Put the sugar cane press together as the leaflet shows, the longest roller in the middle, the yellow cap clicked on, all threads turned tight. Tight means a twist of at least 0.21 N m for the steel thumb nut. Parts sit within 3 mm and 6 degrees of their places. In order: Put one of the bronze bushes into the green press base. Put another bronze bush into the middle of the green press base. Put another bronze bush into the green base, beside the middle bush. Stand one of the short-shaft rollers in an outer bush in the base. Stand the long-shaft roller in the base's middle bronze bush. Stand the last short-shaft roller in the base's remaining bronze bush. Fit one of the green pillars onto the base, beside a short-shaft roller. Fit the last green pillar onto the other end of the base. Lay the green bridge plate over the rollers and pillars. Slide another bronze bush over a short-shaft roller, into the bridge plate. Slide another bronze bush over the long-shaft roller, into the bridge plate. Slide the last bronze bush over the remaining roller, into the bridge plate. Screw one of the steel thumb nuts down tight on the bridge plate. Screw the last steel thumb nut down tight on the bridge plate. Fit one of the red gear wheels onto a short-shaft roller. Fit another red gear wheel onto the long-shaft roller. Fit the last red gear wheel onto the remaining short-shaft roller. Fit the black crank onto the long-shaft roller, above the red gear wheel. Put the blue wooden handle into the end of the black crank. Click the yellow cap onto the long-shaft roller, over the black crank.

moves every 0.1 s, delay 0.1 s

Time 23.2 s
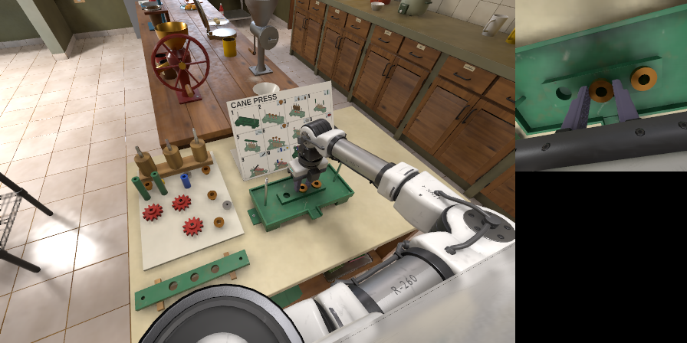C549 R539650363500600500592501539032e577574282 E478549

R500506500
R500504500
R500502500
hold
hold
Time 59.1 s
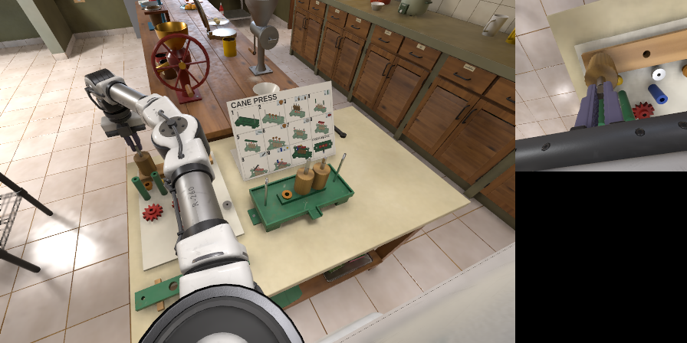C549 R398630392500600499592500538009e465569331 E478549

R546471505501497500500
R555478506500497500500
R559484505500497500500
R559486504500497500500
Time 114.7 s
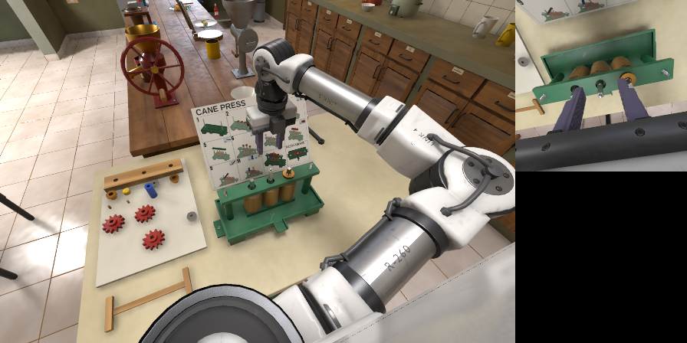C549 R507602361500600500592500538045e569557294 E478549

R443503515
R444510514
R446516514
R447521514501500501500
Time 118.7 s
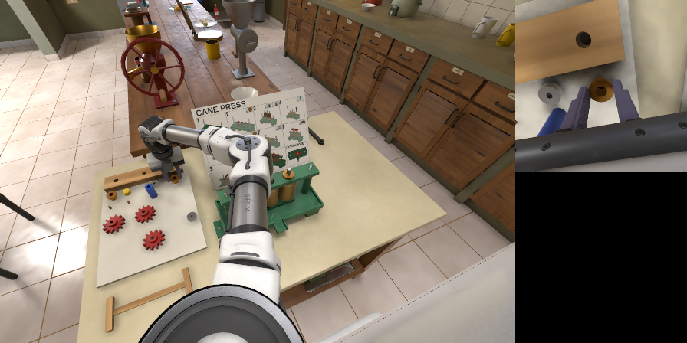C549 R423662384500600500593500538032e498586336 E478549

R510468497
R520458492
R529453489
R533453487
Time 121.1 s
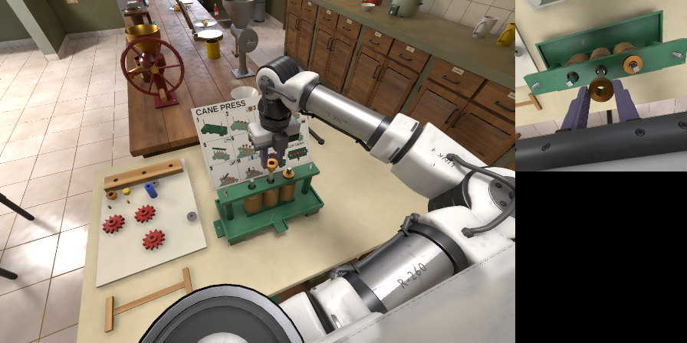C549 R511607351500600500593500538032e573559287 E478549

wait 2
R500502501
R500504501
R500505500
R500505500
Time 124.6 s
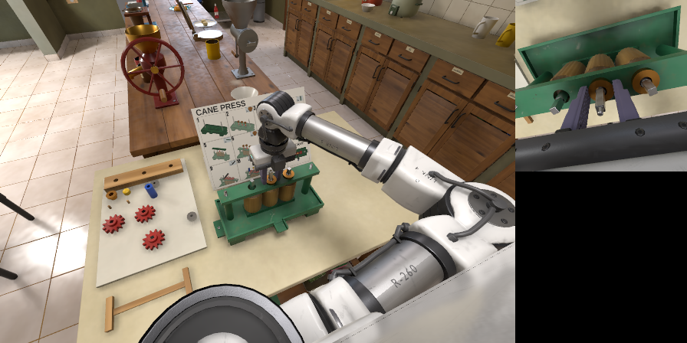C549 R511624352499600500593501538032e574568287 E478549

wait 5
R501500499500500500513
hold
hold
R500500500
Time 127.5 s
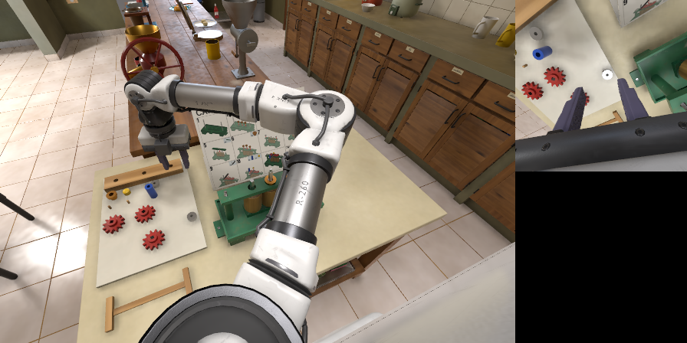C549 R441618358500600499600500508045e529556327 E478549

R449526505501507501500
R448527505500507501500
R448527505500507500500
R448527505500507500500e449520507
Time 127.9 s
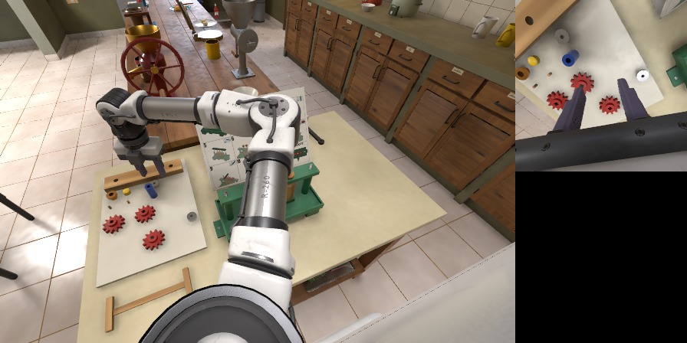C549 R420629360500600500600500498045e509561334 E478549

R448526505501507501500
R449527505500507501500
R448527505501507501500
R448527505501508500500
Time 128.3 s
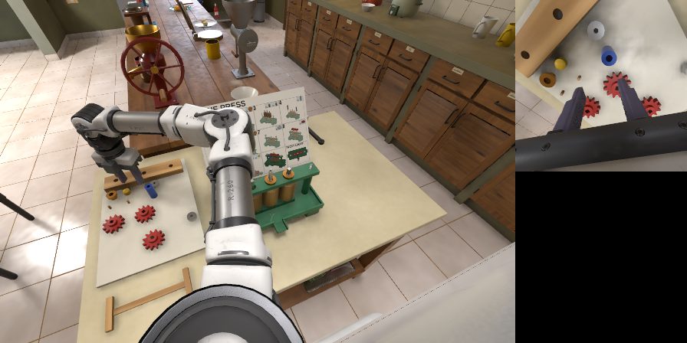C549 R399640362500600499599500488045e488569336 E478549

R449527505500508500500
R451527506500507501500
R457526505500506501500
R468522504501505501500
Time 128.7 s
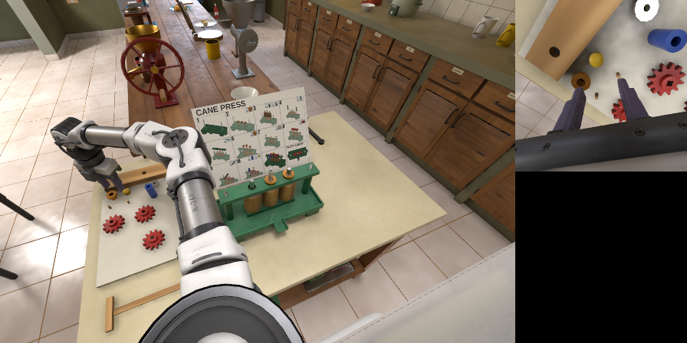C549 R379651364500600499597499477045e464577331 E478549

R480515503
R492507502
hold
hold
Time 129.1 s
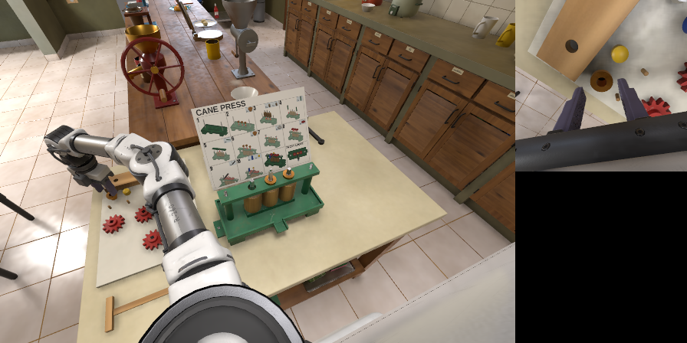C549 R372657364500600500597500474045e452582325 E478549

hold
R500507501
R501513502
R501515502
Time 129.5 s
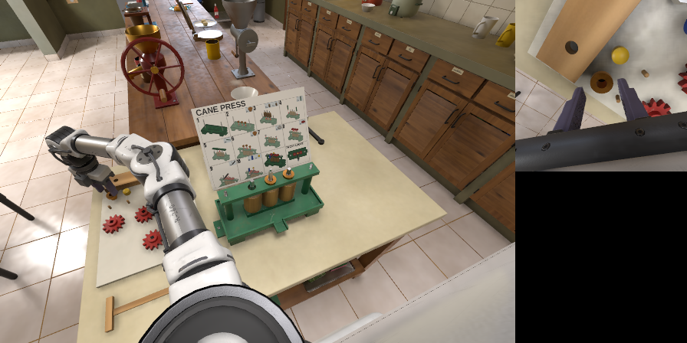C549 R372658365500600500597500474045e452582325 E478549

R501511501
R500506500
R500503500
hold
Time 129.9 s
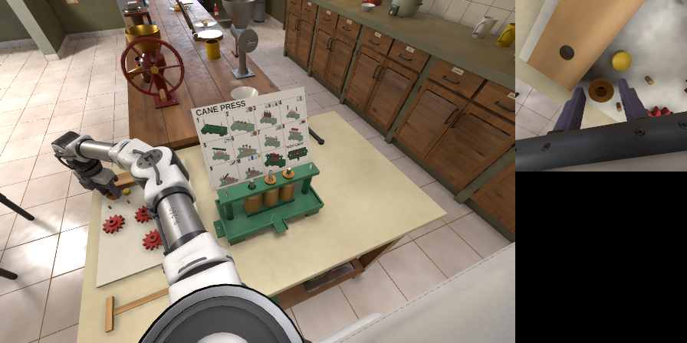C549 R372662365500600500597500474045e451585325 E478549

hold
R500500499500501500460
R500500500500501500460
R500500500500500500460
R500500500500500500460
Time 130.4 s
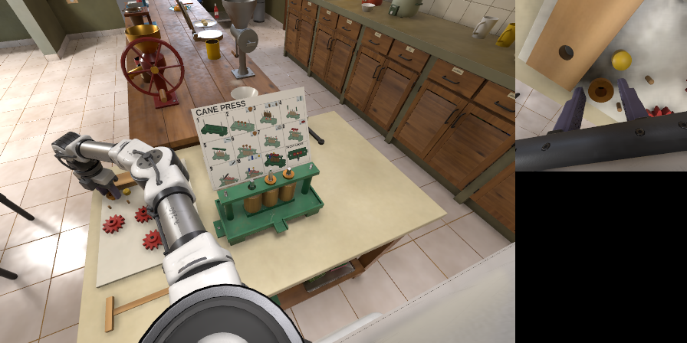C549 R372663365500600500596500473043e451585325 E478549

R500500499500500500490
R500500500500500500490
R501498500500499500490
R505489499
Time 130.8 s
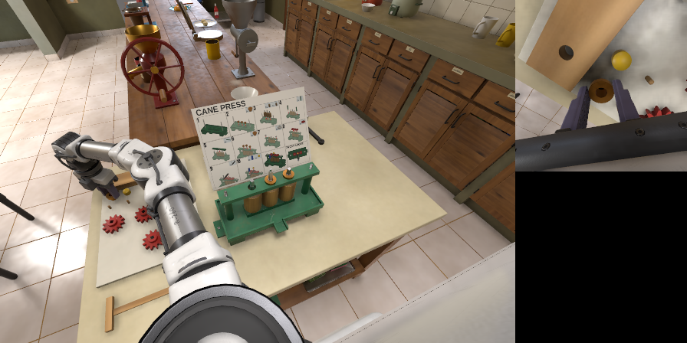C549 R372662365500600500596500473032e451585325 E478549

R512479499500498500500
R527471497500495500500
R540468494500493500500
R549467493499492499500
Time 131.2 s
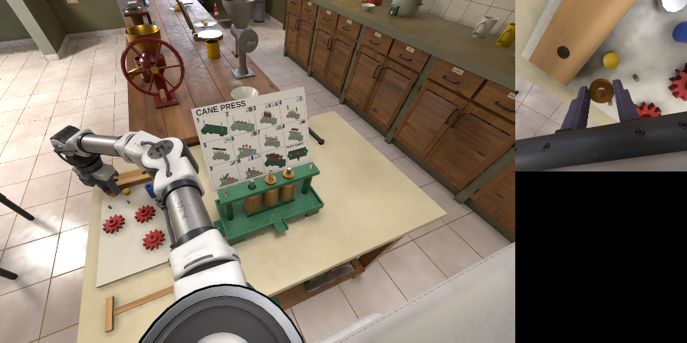C549 R377655364500600501597500477032e459580329 E478549

R551468492499492499500
R551470492499492499500
R552470492500492500500
R552470493500492500500
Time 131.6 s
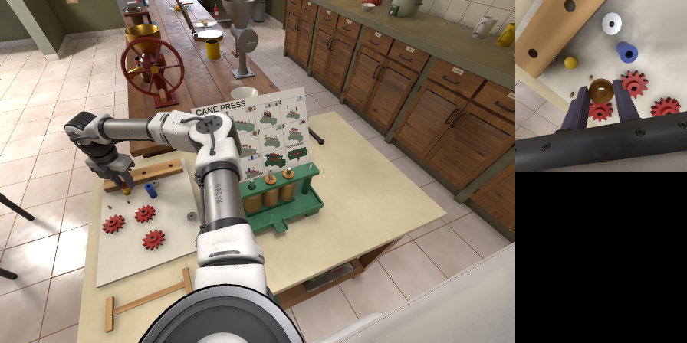C549 R397643361500600501599500488032e483571336 E478549

R552470493499492499500
R552470492499492499500
R551470492499492499500e551485491
R551470492500492499500
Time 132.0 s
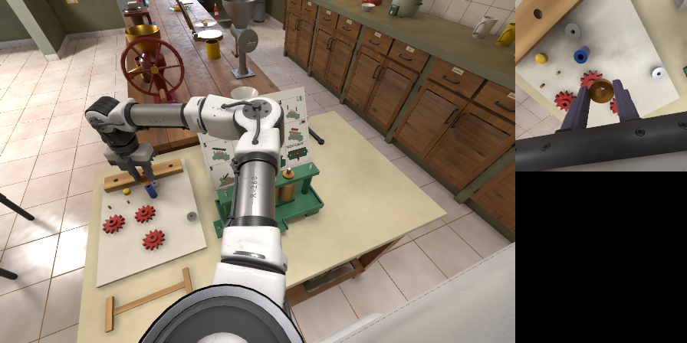C549 R418630358500600500600500499032e505562335 E478549

R552470493500492499500
R552471493500492500500
R554474492499492500500
R555478492499492499500
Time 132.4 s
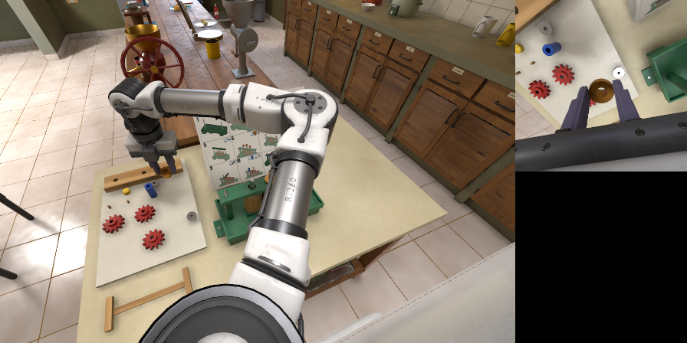C549 R439618355500600501599500510032e525556329 E478549

R556482492499492499500
R557487492499492500500
R559491492500492500500
R559495491500492499500
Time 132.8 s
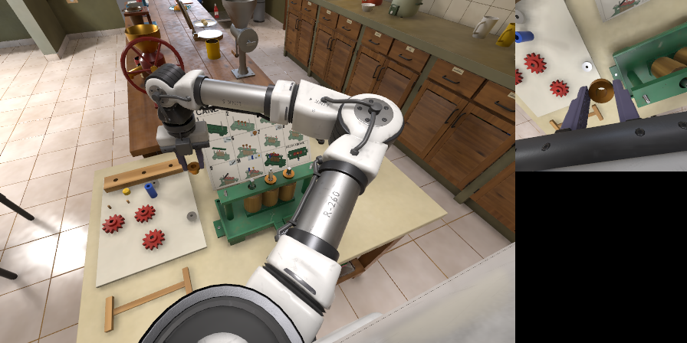C549 R461610351500600500598500521032e545553318 E478549

R558499491500492499500
R557502492499493500500e539513462
R554504492499493500500
R542507494500494500500
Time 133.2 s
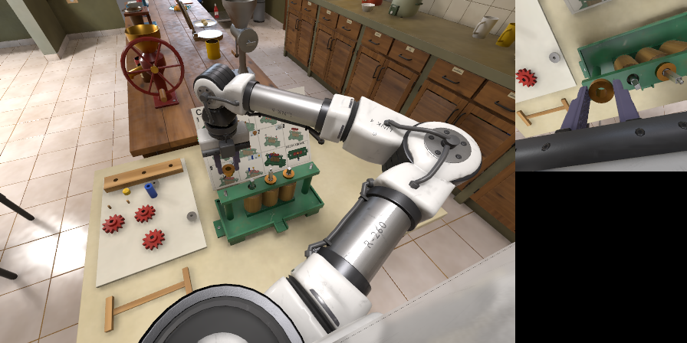C549 R485609348500600500595500532032e563556302 E478549

R527509496500496499500
R513507498
hold
hold
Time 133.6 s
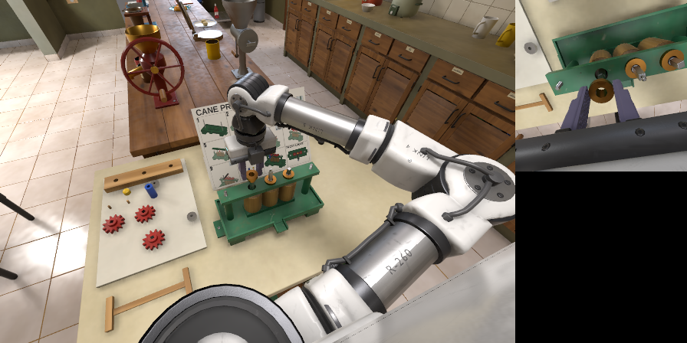C549 R498612346500600500593500538032e570560293 E478549

hold
R499501501
R499502502
R499504501
R499505501
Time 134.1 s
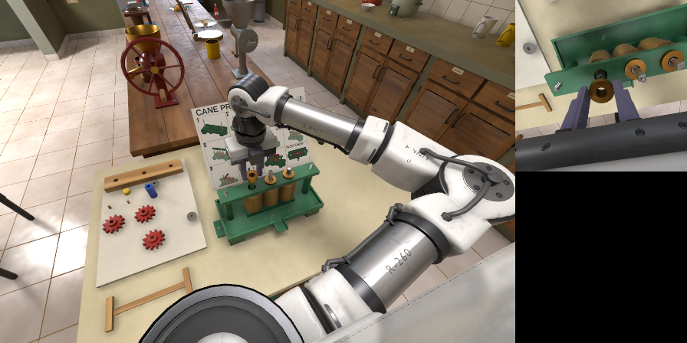C549 R497613346500600500593500538032e570560293 E478549

R500506500
R500506500
R500506500
R500505500
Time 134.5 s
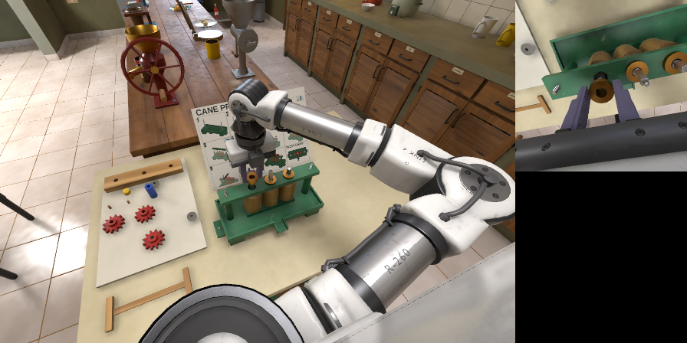C549 R497616346500600500593500537032e570561293 E478549

R500505500
R500506500
R500506500
R500506500
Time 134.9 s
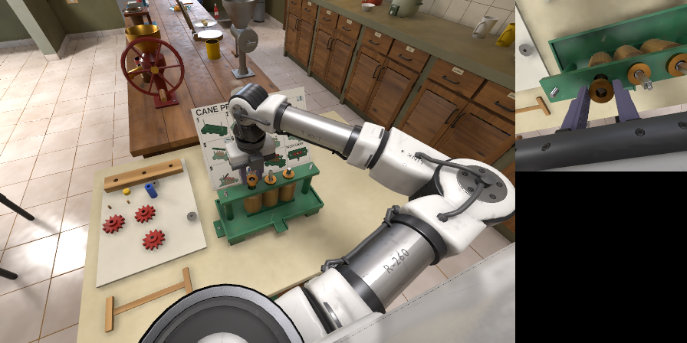C549 R497618346500600500593500538032e570562293 E478549

R500506500
R500506500
R500505500
R500505500
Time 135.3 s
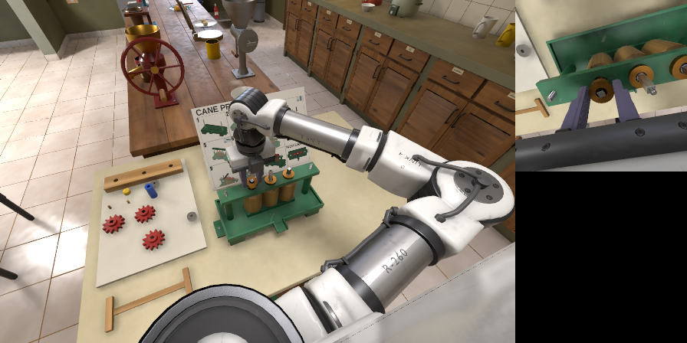C549 R497620346500600500593500538032e570563293 E478549

R500505500
R500506500
R500506500
R500506500
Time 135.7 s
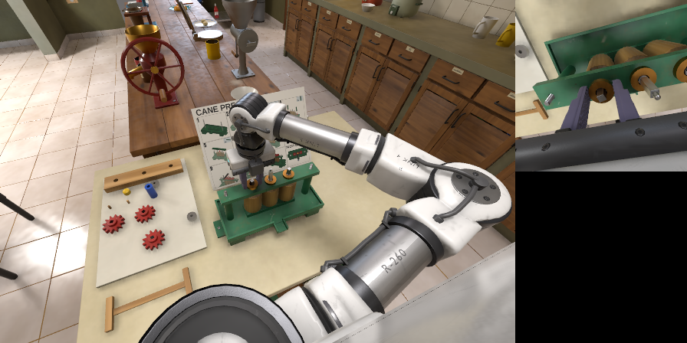C549 R497623346500600500593500538032e570564294 E478549

R500506500
R500505500
hold
hold
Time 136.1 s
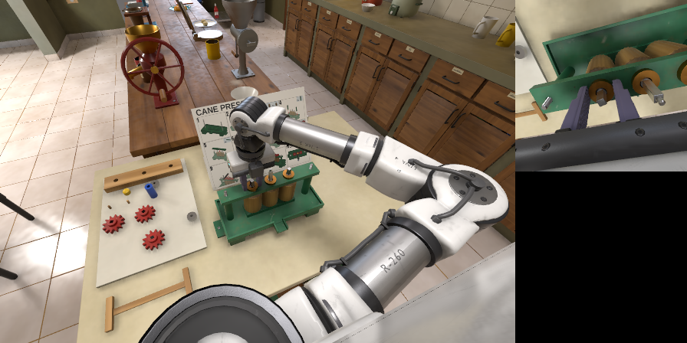C549 R497625346500600500593500538032e571565294 E478549

R500500500
hold
hold
hold
R500500500500500500511
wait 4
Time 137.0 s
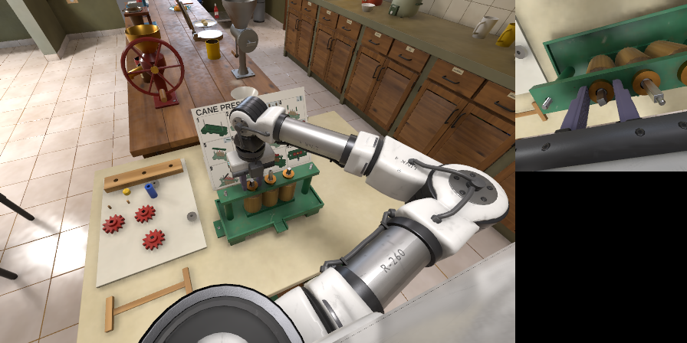C549 R497624346500600500593500538033e571565294 E478549

hold
R500497500
R500488500
R498477500500499500500
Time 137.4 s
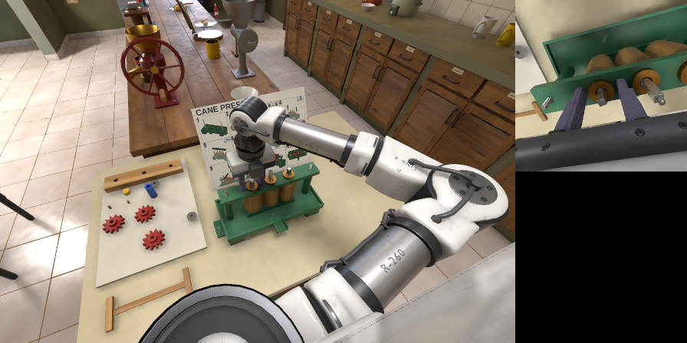C549 R497624346500600500593500538043e571565294 E478549

R491466500500497500500
R481463499500495500500
R466474498500493500500
R455493497500491500500
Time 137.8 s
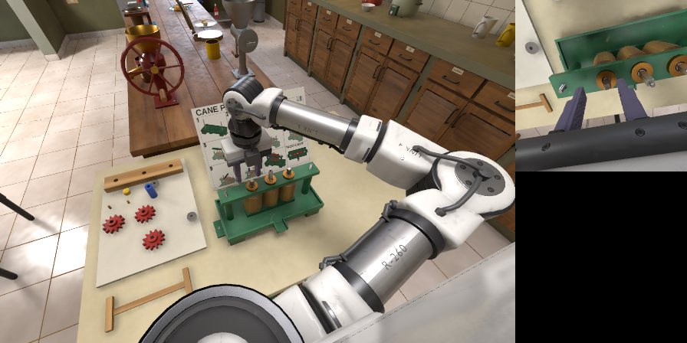C549 R494612346500600500591500541043e568559296 E478549

R452514498500491500500
R455529498500491500500
R460538498500491500500
R464542498500491500500
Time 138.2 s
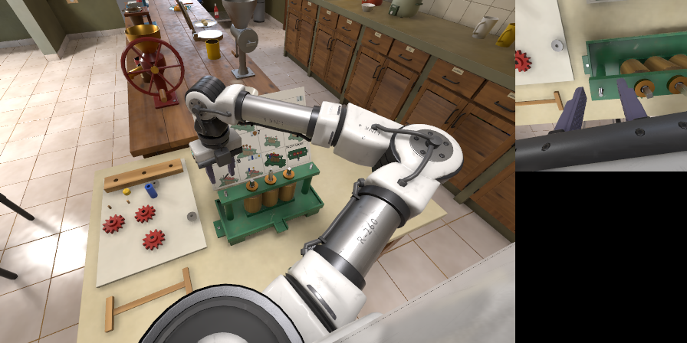C549 R476615345500600500585500552043e558558308 E478549

R467544499500491501500e476526524
R467544499500491501500
R468545499500491501500
R469545499501491500500
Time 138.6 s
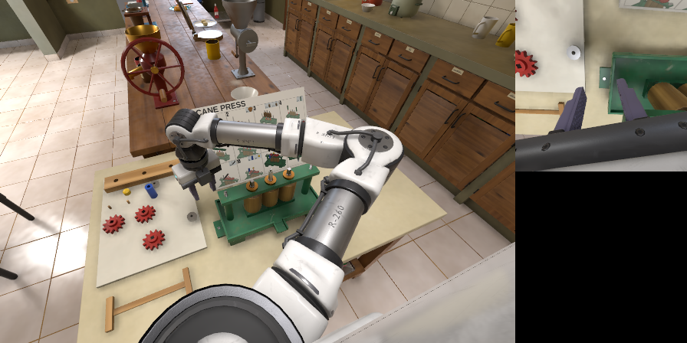C549 R461633345500600500578500563043e547568319 E478549

R472545499501492500500
R476542499500492500500
R484535500500494501500
R491525500500496501500
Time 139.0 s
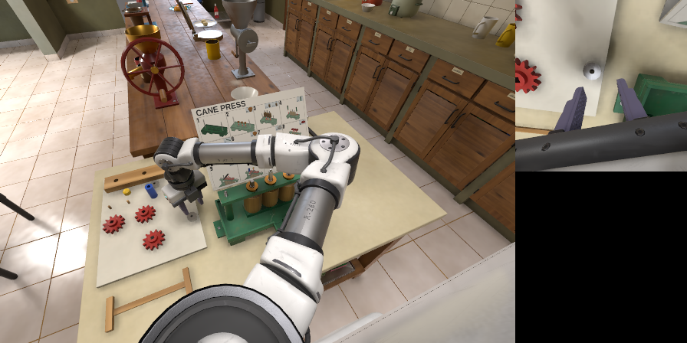C549 R450652344501600500570500572043e536577326 E478549

R497513500
R499504500501499500500
hold
R500499500500500500500
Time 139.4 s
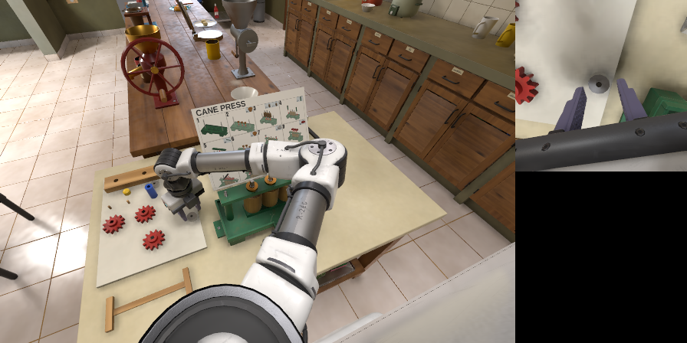C549 R447659344500600500567500574043e534581327 E478549

hold
hold
R499508499
R498515498
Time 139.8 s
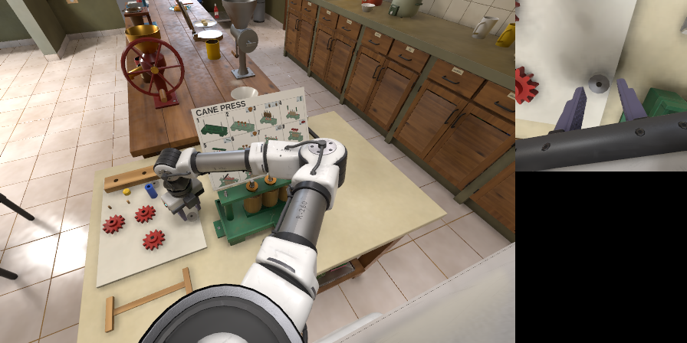C549 R447658344500600500567500574043e534581327 E478549

R498517498
R499513499
R500508500
hold
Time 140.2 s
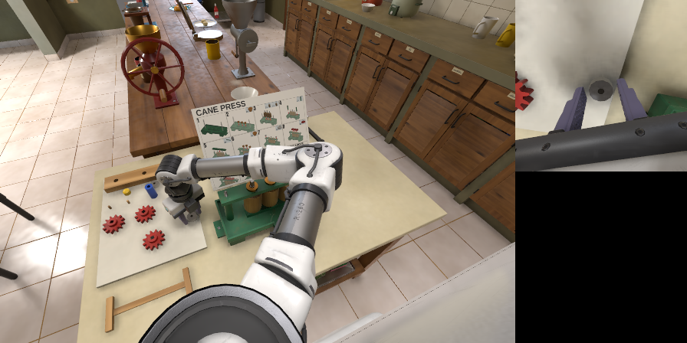C549 R447664343500600500567500574043e533584327 E478549

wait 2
R500500500500500500460
R500500500500500500460
R500500500500500500460
R500500500500500500462
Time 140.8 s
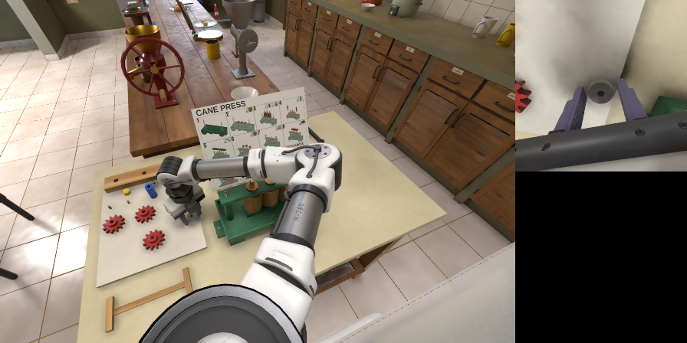C549 R447665343500600500567500574038e533584327 E478549

hold
hold
R500494500
R501483500
R505469502
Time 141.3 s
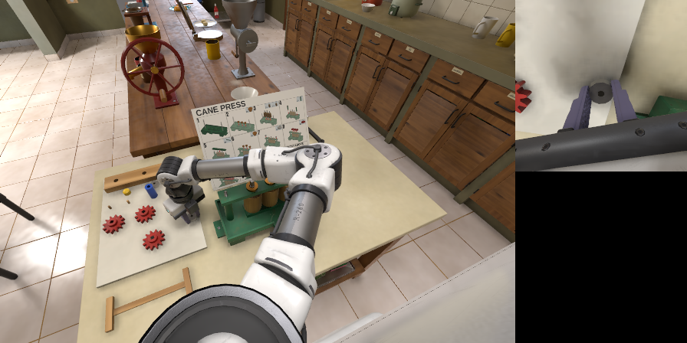C549 R447664343500600500567500574029e533584327 E478549

R510458505e513481495
R519454510
R527456514
R536462519
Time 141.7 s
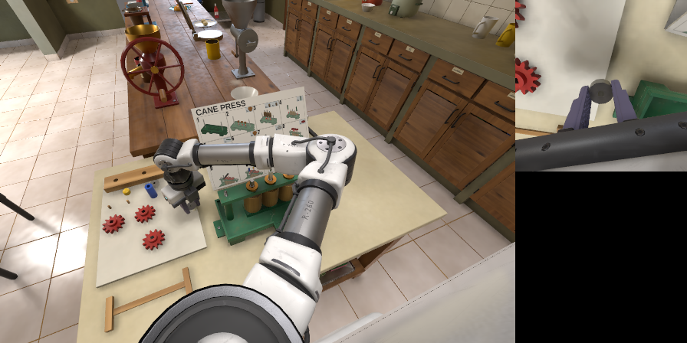C549 R451649345500600500567500574029e538576325 E478549

R541469521
R544475523
R545478524
R546479525
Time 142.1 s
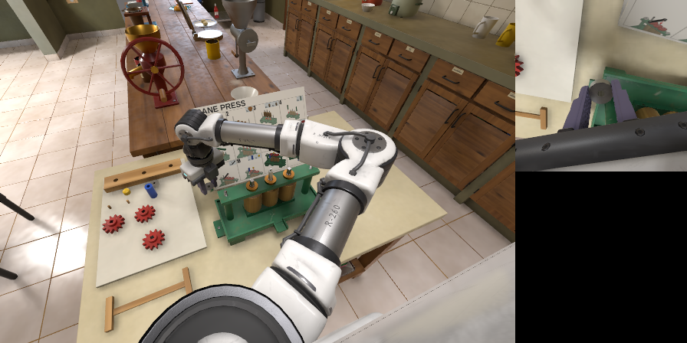C549 R467635354500600500567500574029e549568318 E478549

R545478525
R546479524
R547479522
R549481519
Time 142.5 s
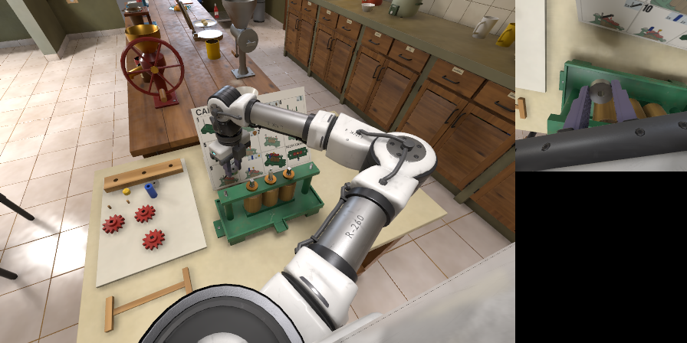C549 R485626364500600500567500574029e558564310 E478549

R550482516
R552484511
R554486505
R554489498
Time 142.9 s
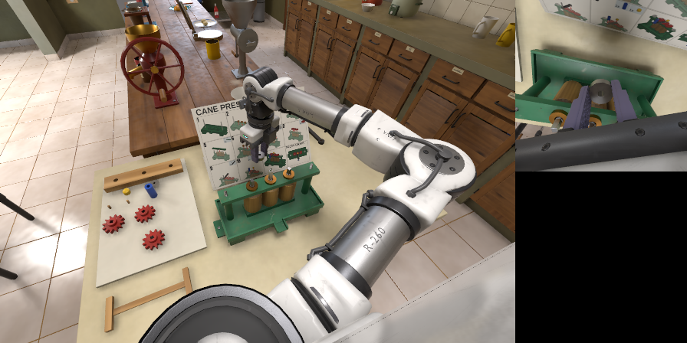C549 R506619370500600500567500574029e564561302 E478549

R554492493e521502469
R553496489
R552498487
R544501489
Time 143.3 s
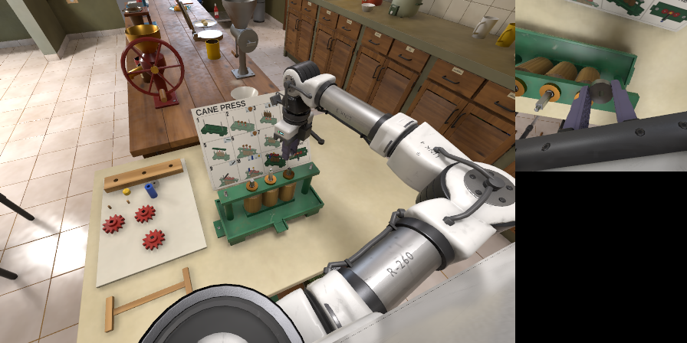C549 R528616368500600500567500574029e572561290 E478549

R531505492
R517507496
hold
R501501500
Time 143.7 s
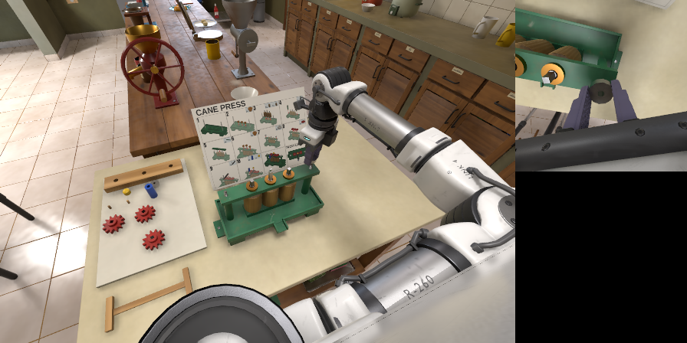C549 R542617364500600500567500574029e577563281 E478549

hold
hold
R500501499
R501503498499500501500
R501504497498500503500
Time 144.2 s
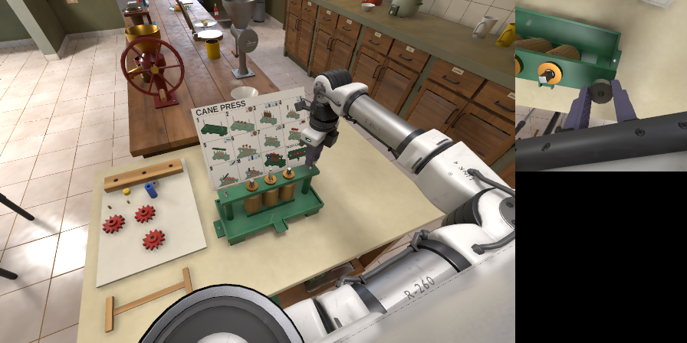C549 R542618364500600500567500574029e577563281 E478549

R501505498
R501506499
R500506500
R500506500
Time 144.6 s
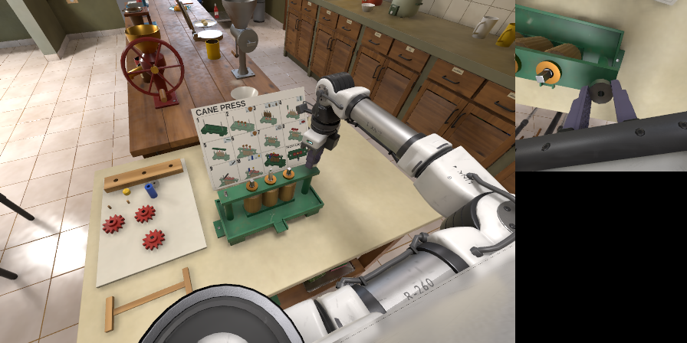C549 R542620363497600498567503574029e577564281 E478549

R500506500
R500506500
R500505500
R500504500
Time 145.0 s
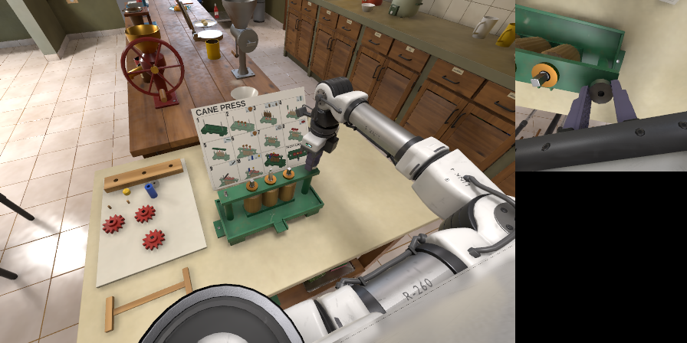C549 R542623363497600498567503574029e577566281 E478549

hold
R500500500
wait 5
R500500500499522500500
R500500500499544500500
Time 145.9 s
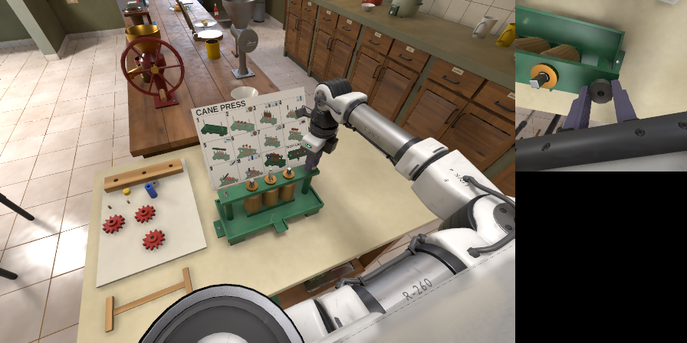C549 R542623364498600498567503574029e577566281 E478549

R500500500498555499500
R500500500498556499500
R500500500498556499500
R500500500498557500500
